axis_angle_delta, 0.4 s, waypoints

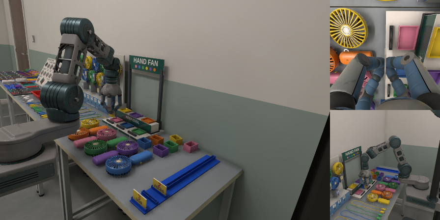R 526 219 102, -1 0 -100, 75 -67 -1, 2, tips 0 -10 156, 11 0 155, 0 11 156, -10 0 156. Base. Camera -7 -760 464, 67 68 -30, 73 -68 7

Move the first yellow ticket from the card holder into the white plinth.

position: 1.4 4.2 -2.8; rotation: 0.49 -0.83 0.27 0.4; gripper: 0.0; thumb: 0.0 2.1 -1.5; index: -2.8 -0.2 -1.9; middle: -0.2 -3.0 -2.2; ring: 3.2 -0.2 -2.5
base: 0.0 0.0 0.0
